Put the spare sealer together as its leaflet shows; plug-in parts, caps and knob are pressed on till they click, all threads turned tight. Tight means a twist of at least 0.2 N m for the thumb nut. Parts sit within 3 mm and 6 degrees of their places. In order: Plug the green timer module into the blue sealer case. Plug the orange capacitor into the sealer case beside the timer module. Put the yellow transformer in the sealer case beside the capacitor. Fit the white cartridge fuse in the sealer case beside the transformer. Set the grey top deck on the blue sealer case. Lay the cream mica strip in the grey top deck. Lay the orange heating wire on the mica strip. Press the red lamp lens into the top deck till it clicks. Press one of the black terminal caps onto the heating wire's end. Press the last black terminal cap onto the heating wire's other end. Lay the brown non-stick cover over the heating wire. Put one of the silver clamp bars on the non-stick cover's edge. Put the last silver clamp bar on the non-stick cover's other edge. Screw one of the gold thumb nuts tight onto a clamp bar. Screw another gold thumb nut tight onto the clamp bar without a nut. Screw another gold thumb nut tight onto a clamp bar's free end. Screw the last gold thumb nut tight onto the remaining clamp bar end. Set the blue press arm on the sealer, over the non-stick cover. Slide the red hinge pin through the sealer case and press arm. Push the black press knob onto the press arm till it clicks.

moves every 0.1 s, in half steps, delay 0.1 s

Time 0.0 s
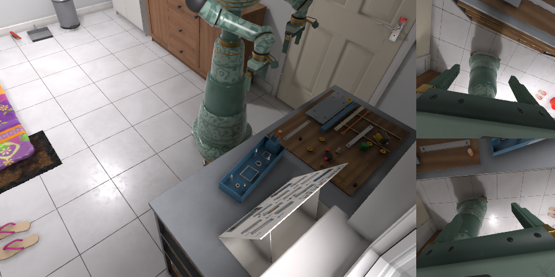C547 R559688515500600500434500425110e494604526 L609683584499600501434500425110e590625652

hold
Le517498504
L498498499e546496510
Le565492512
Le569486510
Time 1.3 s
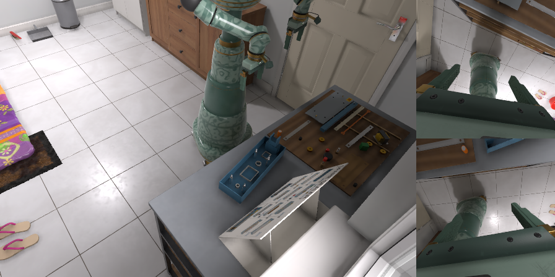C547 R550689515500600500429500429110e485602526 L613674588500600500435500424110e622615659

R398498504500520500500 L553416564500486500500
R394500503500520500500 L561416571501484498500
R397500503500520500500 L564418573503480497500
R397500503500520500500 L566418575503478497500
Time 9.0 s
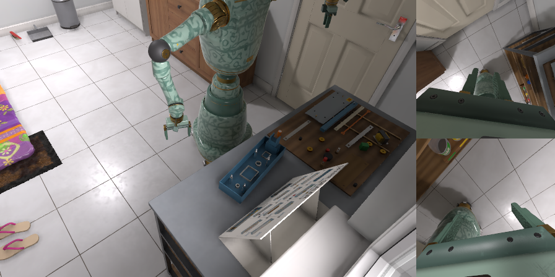C547 R469781517500600500403500475110e456654519 L682692669508600500500500400033e634606718

B501499498
B505496489
B510491474
B516486459
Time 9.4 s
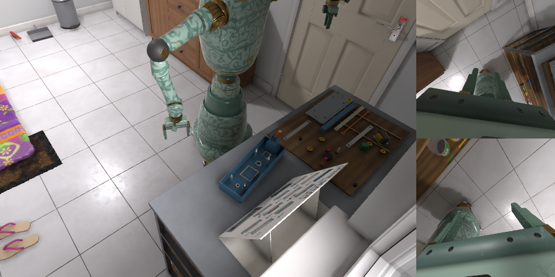C547 R465780517500600500402500479110e452654519 L684692661508600500496500400033e638606712

B522481446
B525478436
B526476432
B527476430
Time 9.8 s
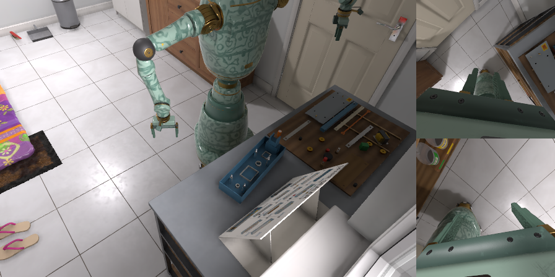C547 R447781518500600500400500497110e434654522 L688692620508600498478500402033e652606679

B525477435
B522480445
B518485457
B511491472
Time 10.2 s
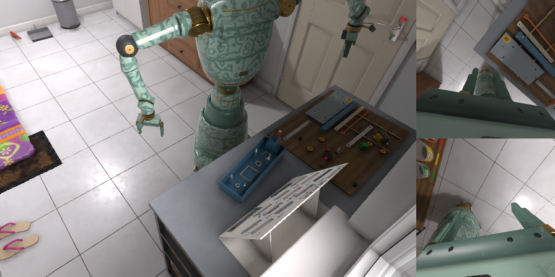C547 R430781521500600501401500514110e419654529 L685692582508600498462501407033e659606646

B505495486
B505498490
B510498481
B516495468
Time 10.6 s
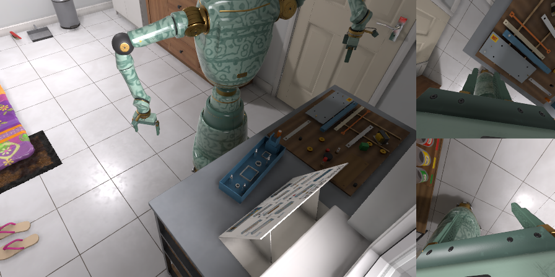C547 R426781524500600500402500519110e415654531 L684692572508600496457500410033e661606636

B521493457
B526492447
B530491440
B532490436
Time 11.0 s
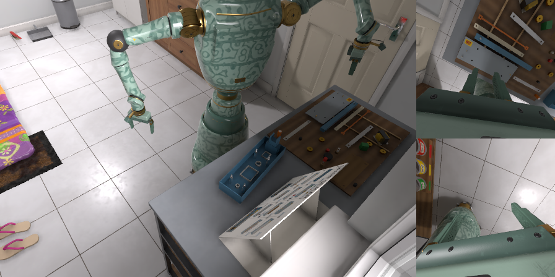C547 R417781530500600500406500533110e407654539 L679692538507600495444500417033e667606605

B531490436
B529490440
B526491447
B522493456
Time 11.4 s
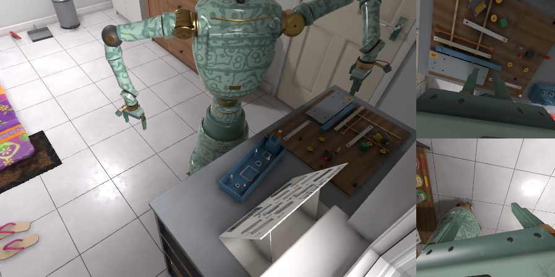C547 R408781539500600500413500550110e399654550 L666692500506600495430501428033e667606569

B516495468
B509498482
hold
hold
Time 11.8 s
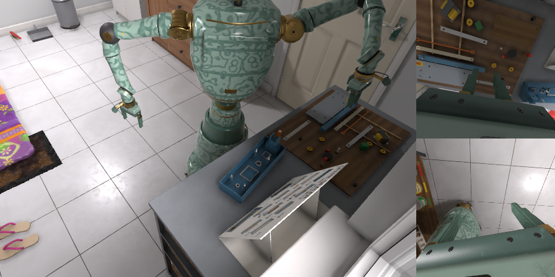C547 R405781543500600500417500555110e397654554 L660692487506600494426501433033e665606556

hold
hold
L509494495
L523494491500496500500
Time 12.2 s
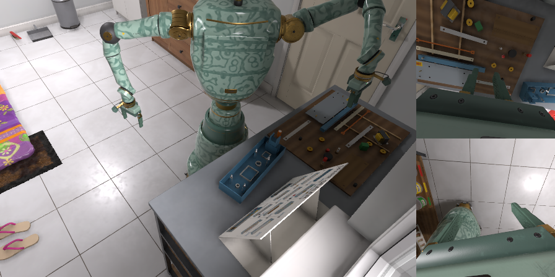C547 R405781542500600500417500555110e397654554 L661691487506600494426500433033e665606556

L540518483500486503500
L553546474502476504500
L565570468502464504500
L567582469502454504500
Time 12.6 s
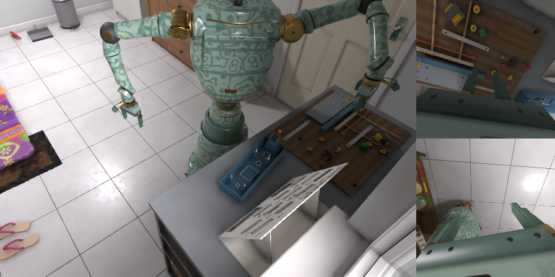C547 R405781543500600500417500555110e397654554 L672700482504600496439500421033e669615550

L553572476502458504500
L540558483502466504500
L533548485500472503500
L533548485502474501500
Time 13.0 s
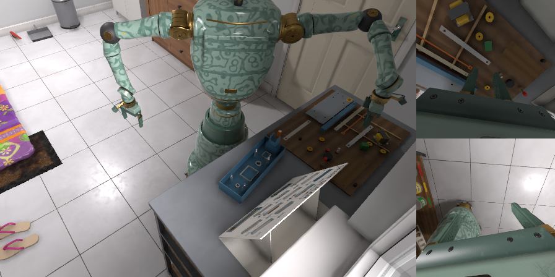C547 R405781543500600500417500555110e397654554 L682713478501600499462500408033e672629544

L534554487502474501500e498522462
L534562487502474501500e487492440
L530562483500478500500e481490425
L521554487500486500500e484504440
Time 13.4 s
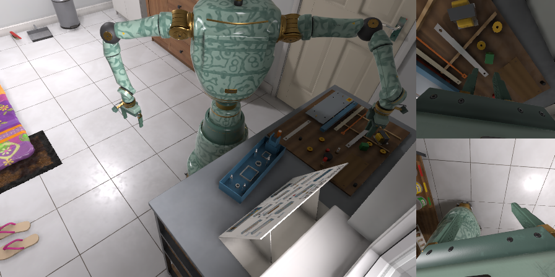C547 R405781542500600500416500555110e397654554 L689726475500600501480501402033e670631532

L513544490
L507528495
hold
L500500500
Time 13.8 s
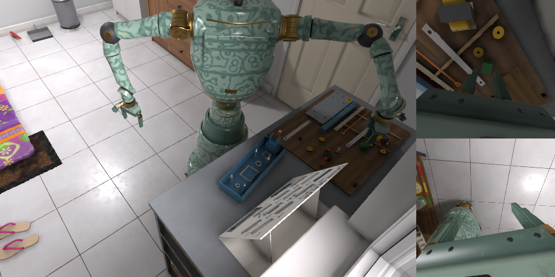C547 R405781542500600500417500555110e397654554 L691733474500600501482501402033e668634527

hold
L500502500500498500500
L501510498500494500500
L501520496498490499500
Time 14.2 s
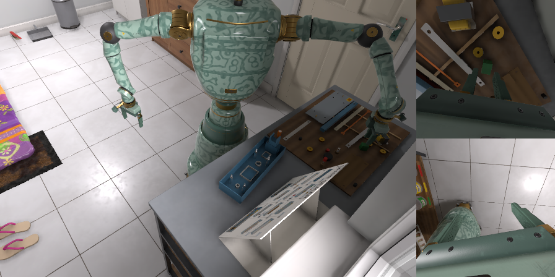C547 R405781543500600500417500555110e397654554 L691733474500600501484501401033e668634526

L503534497498492499500
L501546498
L500540500
L500524500
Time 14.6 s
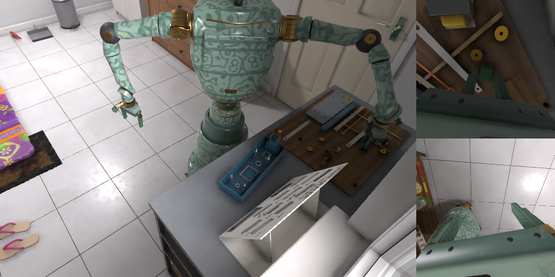C547 R405781542500600500417500555110e397654554 L691742473501600501487501401033e667638522

L502510501e496504489
hold
L500500500
L500500500500500500467
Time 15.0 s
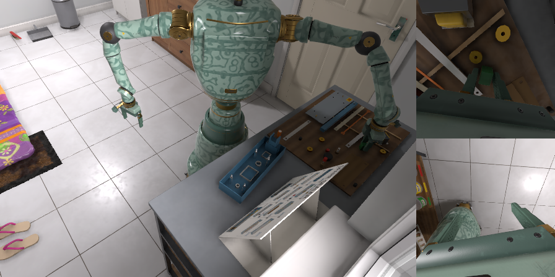C547 R405781543500600500417500555110e397654554 L691743473501600500487500401033e666639520

hold
hold
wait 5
L498498499
hold
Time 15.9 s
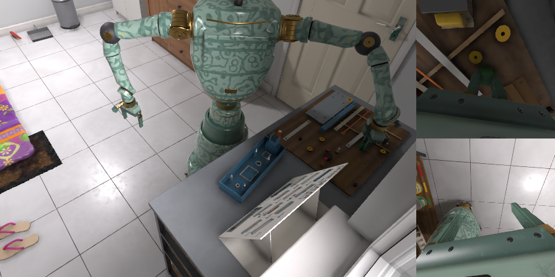C547 R405781543500600500417500555110e397654554 L691743473501600500487501401023e666639520

hold
hold
L499488502
L499474502
L500452500
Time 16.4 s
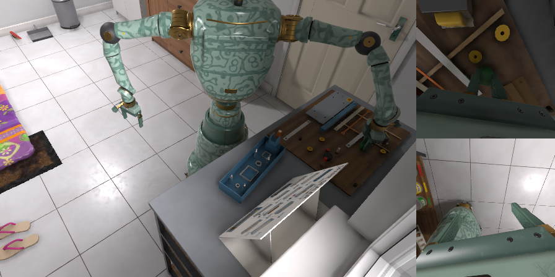C547 R405781542500600500417500555110e397654554 L691741473501600500487500401023e667637522

L499440502
L499444502
L500462500500498500500
L500480500
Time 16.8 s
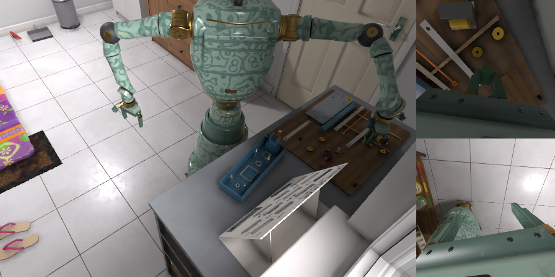C547 R405781543500600500417500555110e397654554 L691730473501600500487500401023e668631527

hold
hold
hold
B501499504
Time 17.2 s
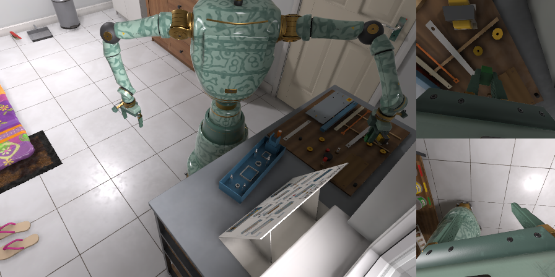C547 R405781543500600500417500555110e397654554 L691729473501600500488500401023e668631527

B502498518
B504496536
B506494550
B507493558
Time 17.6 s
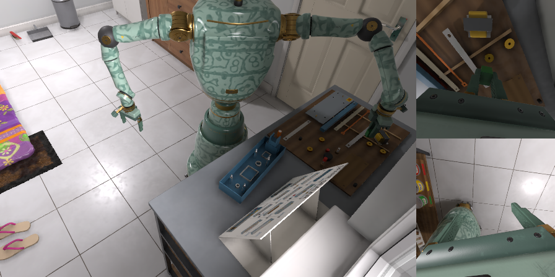C547 R406781529500600500412500547110e398654539 L698729487501600500498500400023e670631538

B507493559
B506494551
B505495538
B503497520
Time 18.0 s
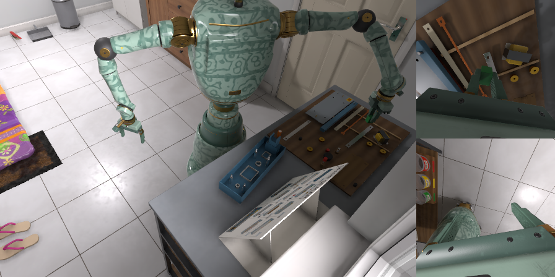C547 R411781507500600500406500533110e401654516 L705729509501600500513500401023e670631556

hold
hold
hold
hold
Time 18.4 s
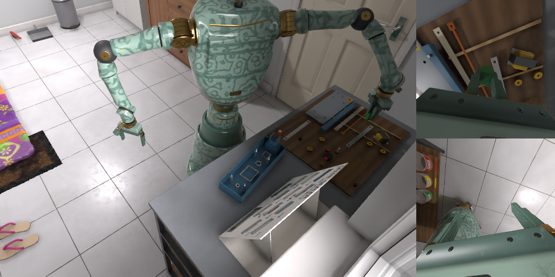C547 R412781505500600500405500532110e401654514 L706729511501600500514500401023e670631557

hold
L500482500
L500466500
L499464502
L499470502
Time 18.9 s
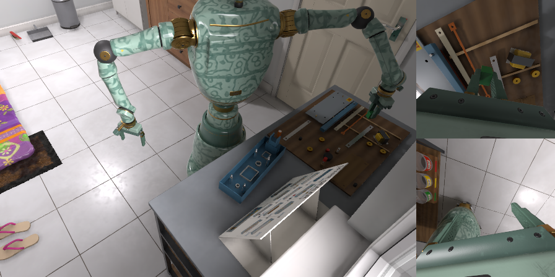C547 R412781506500600500405500532110e401654514 L706724511501600500514500401023e670628560

L499482502
hold
hold
hold
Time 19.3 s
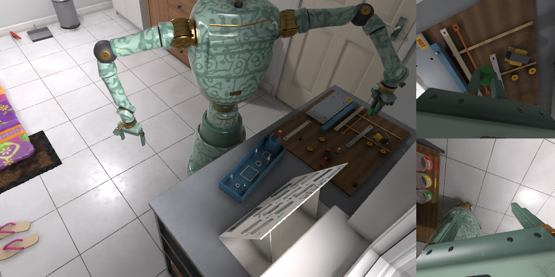C547 R412781506500600500405500532110e401654514 L706721511501600500514500401023e670627561

hold
hold
L502500501
L502500504
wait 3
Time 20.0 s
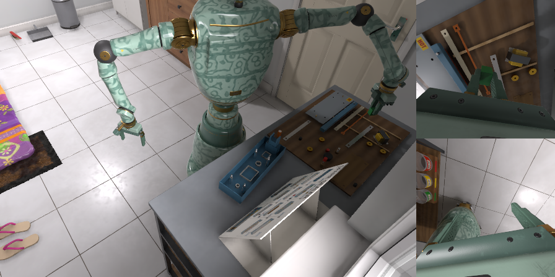C547 R412781506500600500405500532110e401654514 L706721511501600500514500401023e670627561

B499502498
B496507492
B491515484
B486523475
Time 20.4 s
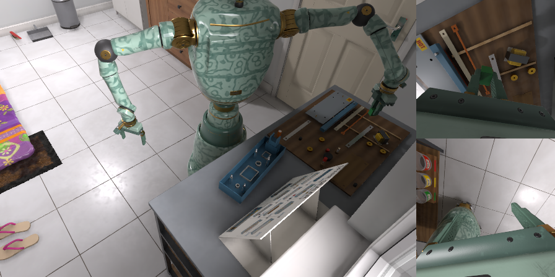C547 R413781511500600501406500534110e403654520 L707721509501600500511500401023e673627560

L503500503 B483530467
B481534463
B480537460
B480538460
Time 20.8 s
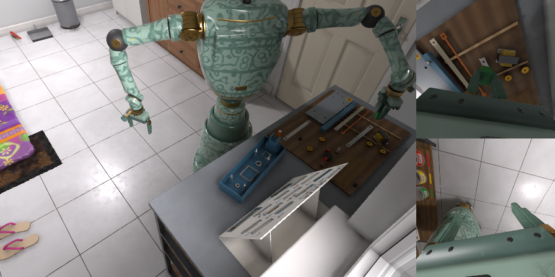C547 R420781535500600500410500544110e411654546 L712721502501600500500500400023e683627556

B480536461
B481533464
B485527471
B489519479
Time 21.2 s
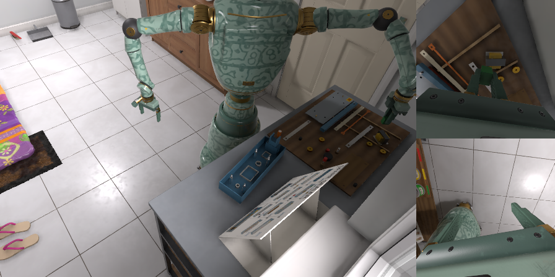C547 R429781558500600500415500553110e421654569 L717721495501600500490500400023e693627551

B493512487
hold
hold
hold
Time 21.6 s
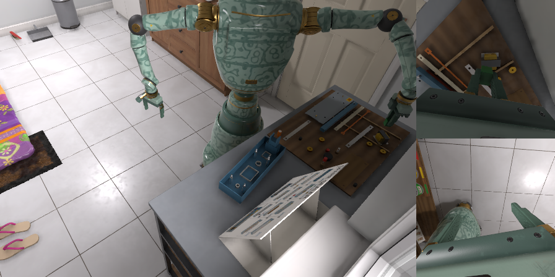C547 R432781563500600500417500555110e424654574 L717721492501600500488500401023e695627550

hold
hold
hold
L500498503
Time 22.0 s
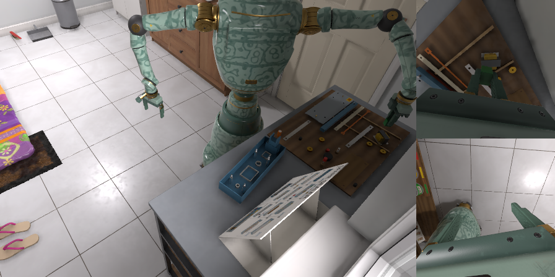C547 R432781563500600500417500555110e424654574 L717721492501600500488500401023e695627550

L501498506
L500496510
L501494514
L500494518
